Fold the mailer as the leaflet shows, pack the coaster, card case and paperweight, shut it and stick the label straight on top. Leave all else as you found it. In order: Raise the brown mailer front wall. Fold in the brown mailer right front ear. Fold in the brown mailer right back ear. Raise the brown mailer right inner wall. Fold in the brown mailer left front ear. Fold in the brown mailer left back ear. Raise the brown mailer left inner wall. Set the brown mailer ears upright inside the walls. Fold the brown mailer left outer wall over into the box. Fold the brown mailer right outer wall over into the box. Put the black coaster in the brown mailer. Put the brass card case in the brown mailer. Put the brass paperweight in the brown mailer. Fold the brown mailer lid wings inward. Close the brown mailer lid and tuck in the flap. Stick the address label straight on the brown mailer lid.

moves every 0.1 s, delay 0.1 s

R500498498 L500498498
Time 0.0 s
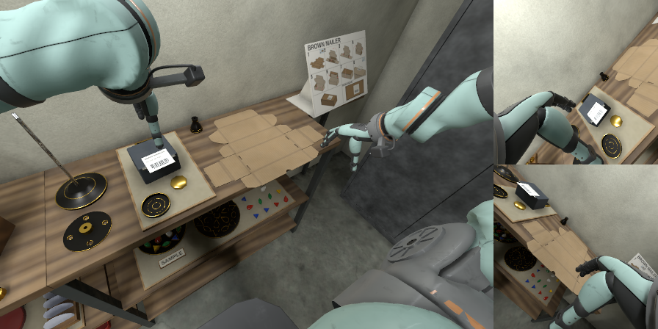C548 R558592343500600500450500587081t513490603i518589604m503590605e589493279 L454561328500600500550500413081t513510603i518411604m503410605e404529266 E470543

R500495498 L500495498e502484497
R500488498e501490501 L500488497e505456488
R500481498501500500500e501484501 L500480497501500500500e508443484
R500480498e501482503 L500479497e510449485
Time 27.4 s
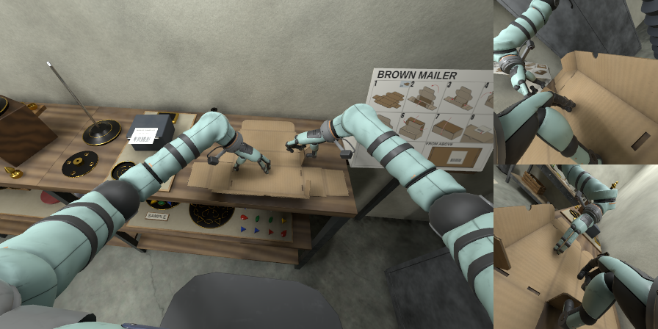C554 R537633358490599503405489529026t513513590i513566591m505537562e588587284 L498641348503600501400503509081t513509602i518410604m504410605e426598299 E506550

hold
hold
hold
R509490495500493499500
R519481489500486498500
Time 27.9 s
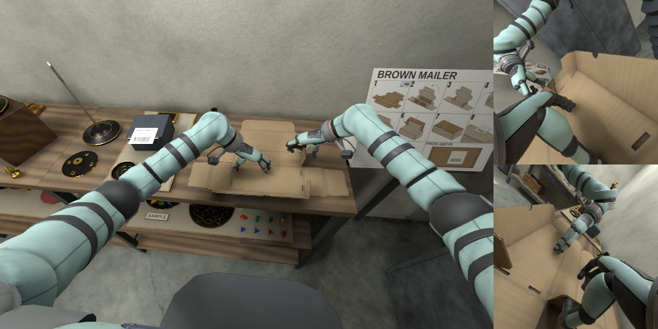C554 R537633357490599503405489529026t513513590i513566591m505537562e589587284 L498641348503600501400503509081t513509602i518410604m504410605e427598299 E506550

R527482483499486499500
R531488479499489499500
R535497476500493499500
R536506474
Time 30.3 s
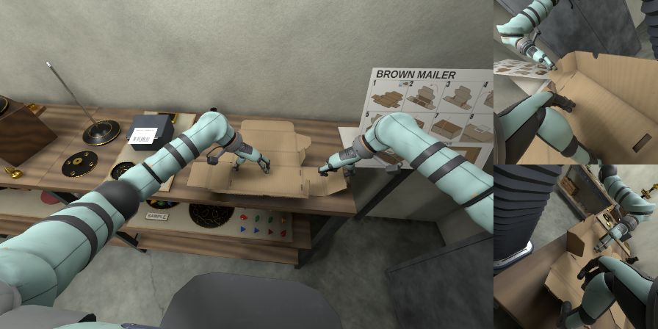C554 R560633337512599499401512509029t514510591i513566591m505537562e606582272 L498641349503600501400503509081t513509603i518410604m503411605e426598299 E506550

R509507500501499517500t500506498
R510508499501500518500
R510509499501500517500
R509511499501500516500t500501500
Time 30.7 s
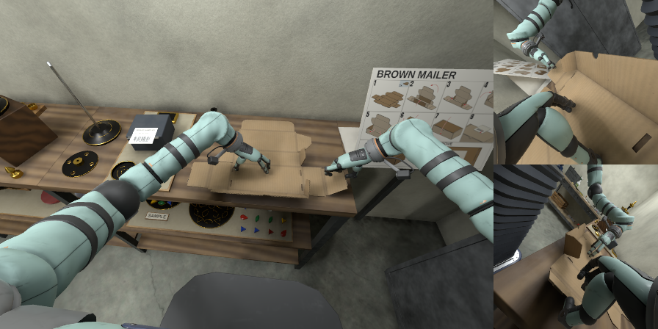C554 R564634336490599501401489509023t514516589i513566591m505537562e607586267 L498640349503600501400503509081t513509603i518410604m503411605e426598299 E506550

R506515500501500515500
R502517500501500512500t499499500 Lm502510503
R492511500500500507500t499499500
R482502502t499499500
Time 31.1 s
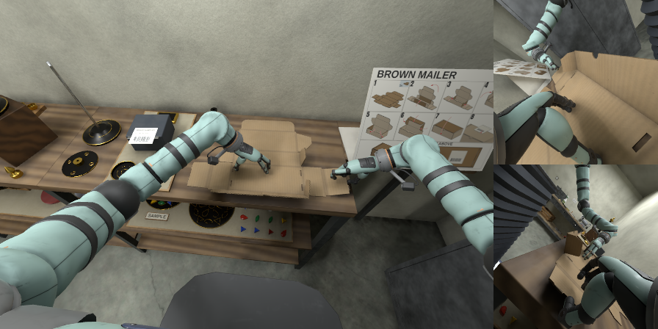C554 R567640336468595503406468508023t514516589i513566591m505537562e604592266 L498640349503600501400503510081t513509603i518410604m503411605e426598299 E506550

R480491502500500497500t499501500
R482481502500500492500 Lm501506503
R479475503499500489500 Lm501501502
R474473503498499488500t498505498 Lm501499502
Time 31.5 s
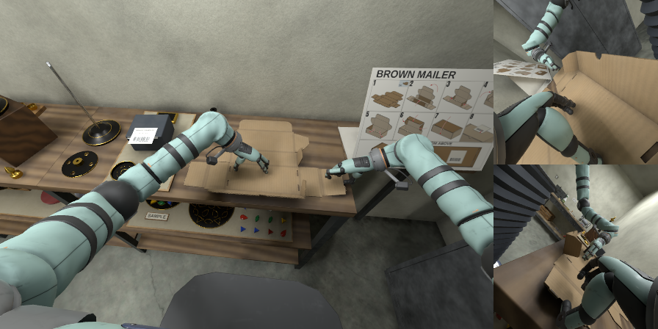C554 R562637336473596503404473509029t515510591i513566591m505537562e604591266 L498640349504600501401503510081t513509603i518410604m504418605e425598299 E506550

R470474503498499488500t499506498 Lm501497502
R470476504499500490500 Lm501496502
R470477504500500495500t499500500 Lm501495502
R470480503t499498501 Lm501495502
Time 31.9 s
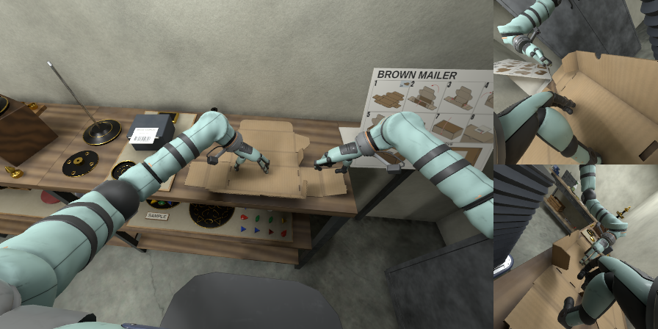C554 R552626337491600501401491509023t514516589i513566591m505537562e607584271 L498640349503600501401503510081t513507603i518410604m504416605e427598299 E506550

R469485503 Lm501494502
R467491503 Lm501493502
R465495503 Lm501491502
R470498503 Lm500490501
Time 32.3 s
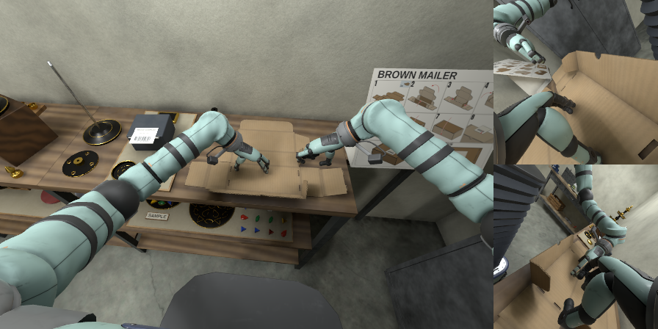C554 R538620338492600501401492508025t513514590i513566591m505537562e602583277 L498640349503600501401503510081t514507603i518410604m504416606e427598299 E506550

R495499501 Lm500489500
R521497499 Lm500488500
R534498498 Lm500488499
R536501498 Lm500487499
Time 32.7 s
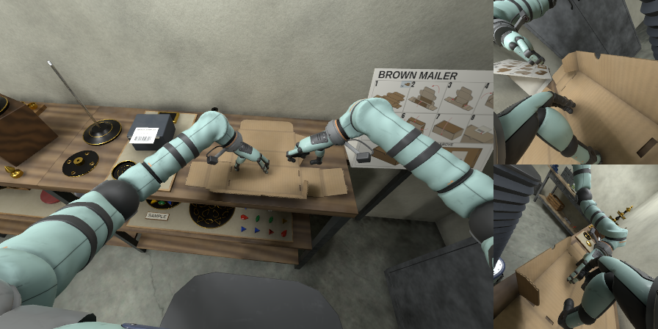C554 R536619339492600501401492509025t513514590i513566591m505537562e602582278 L498640349503600501401503510080t514505603i518410604m504415606e427597299 E506550

R534505498 Lm500486498
R533507498 Lm500485498
R530509499 Lm500486498
R526509499 L499511499
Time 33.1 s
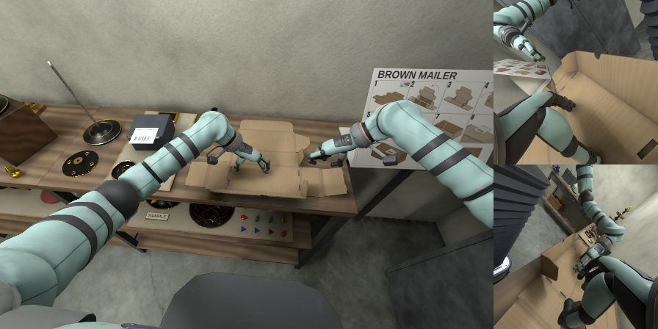C554 R550621337491600501401491508025t513514590i513566591m505537562e607582273 L498640349502600501400502510081t513507603i518410604m504407605e427597299 E506550

R519505499 L498502499m499497500
R513500499 L498490498m499500500
R511497499 L499473497m499504501
R510495497 L498460495t499503500m500508501
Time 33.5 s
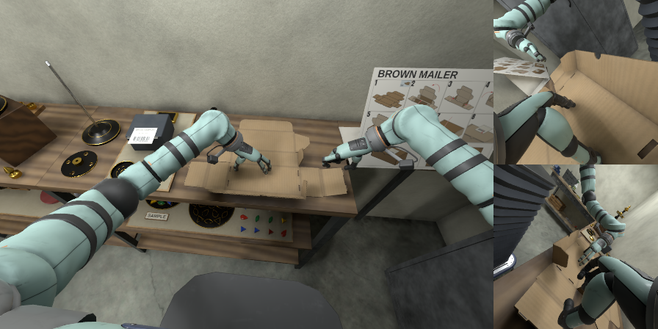C554 R559623336491600501401491509025t513514590i513566591m505537562e610581268 L497639347500600500400500510081t514507603i518410604m503400604e426596298 E506550

R510495496 L492458491500497499500t499504500m500508501e484490503
R510494497 L483462488500493498500e476495497
R507491498 L473476485500488497500m500503500
R504487499 L467491483500484496500
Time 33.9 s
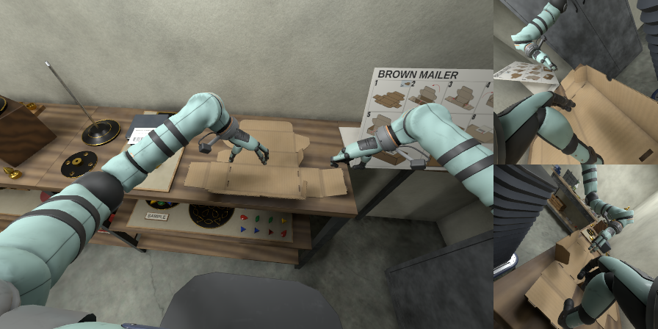C554 R564622335491600501401491508025t513514590i513566591m505537562e611579266 L494622344501600501400501505081t513510603i518410604m503409605e417593300 E506550

R502484499 L464498482500483496500
R500483499 L463499481500483496500
R500483499 L464500481500483496500
R501484499 L467500482500485496500e472507464
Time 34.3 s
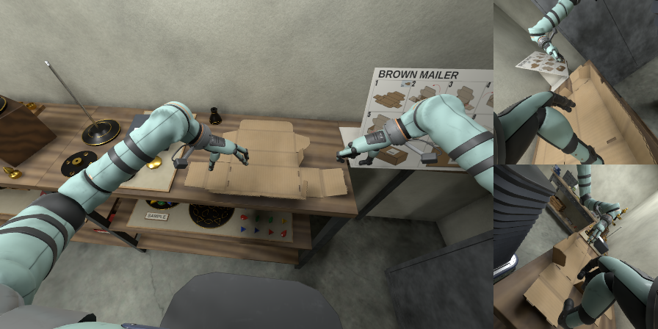C554 R566615335491600501401491508025t513514590i513566591m505537562e614576266 L479620337507600503402507480081t513511603i518410604m503410605e400596287 E506550

R500490499 L480500488500491498500e485505477
hold
L499500500
L500499500
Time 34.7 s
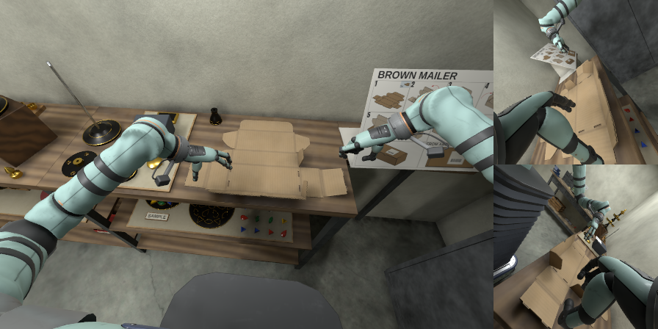C554 R566612336491600501401491508025t513514590i513566591m505537562e615574267 L471620332510599505407511465081t513511603i518410604m503410605e392598278 E506550

hold
hold
R499498497
R500498497 L499500499
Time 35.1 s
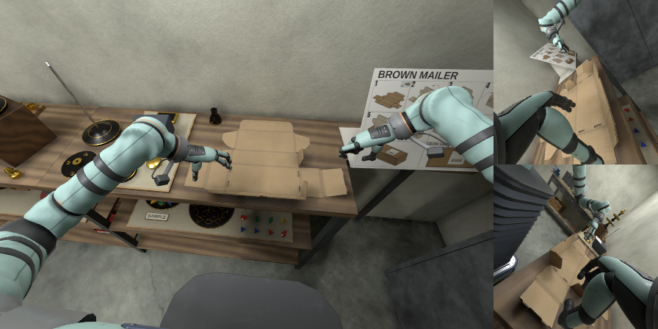C554 R566612335491600501401491508025t513514590i513566591m505537562e614574267 L470620332509599504407510466081t513511603i518410604m503410605e392598277 E506550

R500498498 L499500499
hold
hold
hold
hold
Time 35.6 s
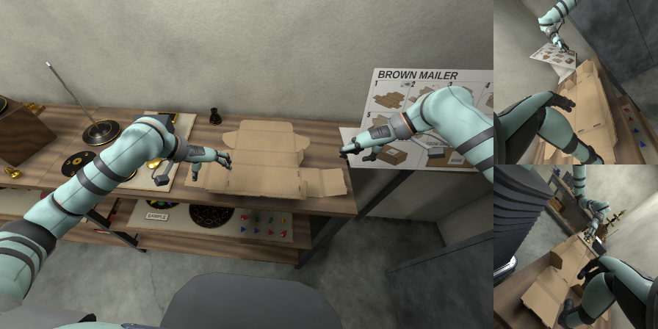C554 R566611335491600501401491508025t513514590i513566591m505537562e614574266 L470621332509599504407510466081t513511603i518410604m503410605e392598277 E506550

R502511498500500504500 L515498508499507501500
R504524498500500508500 L531498518499515503500
R505529499501500510500 L538497523499518504500
R505528499501501511500 L537498523500518504500
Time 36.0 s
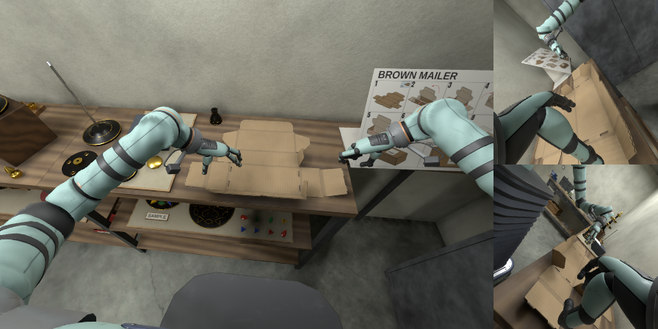C554 R567618335483599501402483508025t513514590i513566591m505537562e614578265 L479620338507600502402507480081t513511603i518410604m503410605e398596286 E506550

R504527498501501510500 L536500522500518504500
R503526497501500509500 L533504519500516504500
R501523497501500507500 L523517513500511503500e538500514
R499520498501500504500 L512530506500506501500
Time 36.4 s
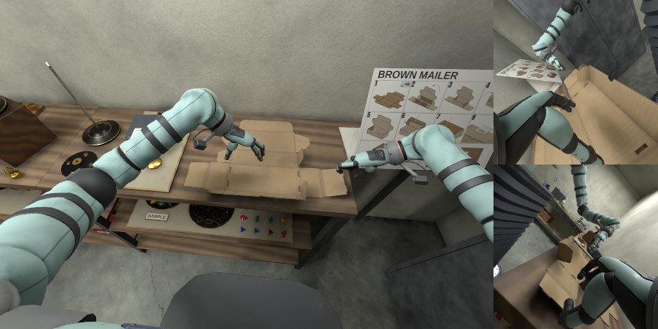C554 R568631334469595502405469509025t513514590i513566591m505537562e609587262 L494623347501600499400501505081t513511603i518410604m503410605e416591300 E506550

R497517499 L504536502501503500500
R496515499 L499536500
R497510499 L498525499
R499504499 L499513499
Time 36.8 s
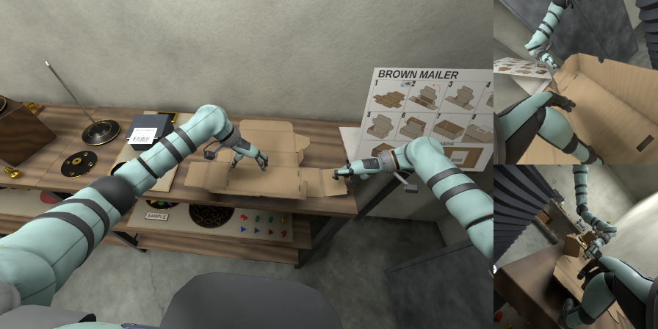C554 R567639334466594503406466508025t513514590i513566591m505537562e606591262 L496638348500600499400500509081t513511603i518410604m503410605e424595299 E506550

R500502499 L499508499
R499502499 L499507499
R499502500 L499510499
R499502501 L499513499
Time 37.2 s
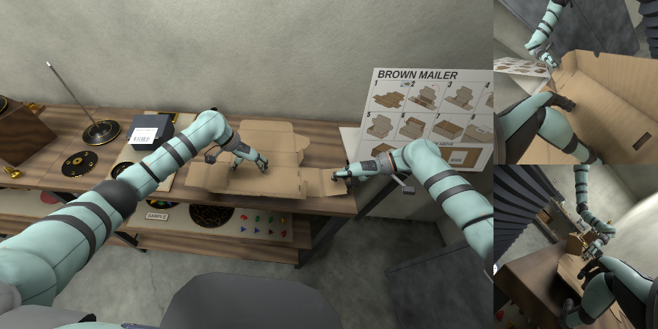C554 R567640334466594503406466508025t513514590i513566591m505537562e605592264 L496641349502600500400502509081t513511603i518410604m503410604e425597298 E506550

hold
Lm500500502
hold
Lt500498501m500499503
hold
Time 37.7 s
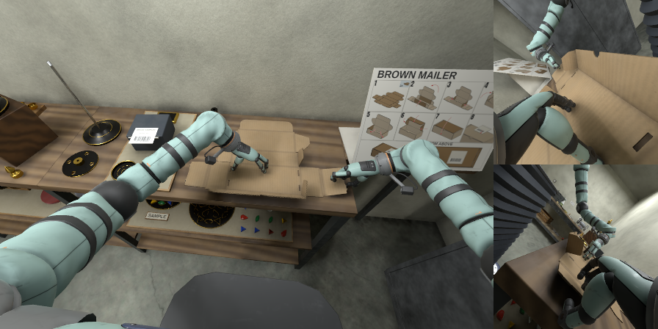C554 R567641335467594503406466508025t513514590i513566591m505537562e605593265 L496641349503600501400503509081t513512603i518410604m504411604e426598299 E506550

Lt500497501
R500499502 Lm500499503
R501499503
hold
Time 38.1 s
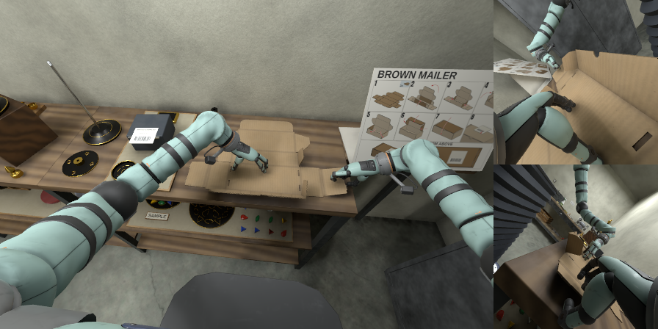C554 R567641335467594503406466508025t513514590i513566591m505537562e605593265 L496641349504600501400504509081t513511603i518410604m504411605e426598299 E506550

Lm500499502
Lt500497501
hold
R500500501 Lm499498502
R498502502500500497500
R494504502499500494500
R490502502 Lt499497501
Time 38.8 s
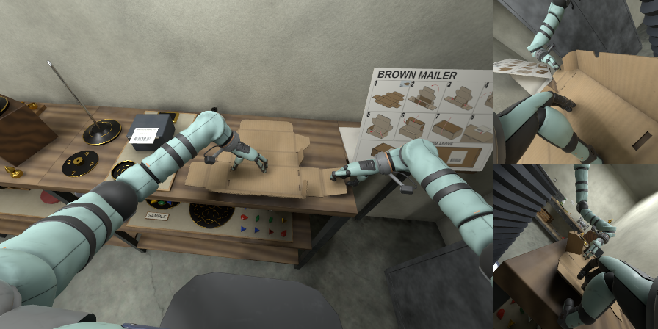C554 R567641336468595503406468508025t513514590i513566591m505537562e604593266 L496641349504600501400504509081t513511603i518410604m504411606e426598299 E506550

R487500502
R485500502
R486498502500500499500 Lm499498501
R490490501500500497500
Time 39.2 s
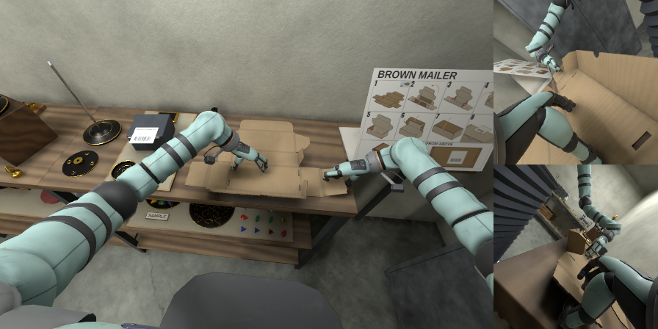C554 R562642336472596502404472509025t513514590i513566591m505537562e603593266 L496640349504600501400504509081t513510603i518410604m504410606e426598299 E506550

R493482501500500494500
R492477501499500492500
R491477502499500493500 Lm499498501
R494485502499500496500
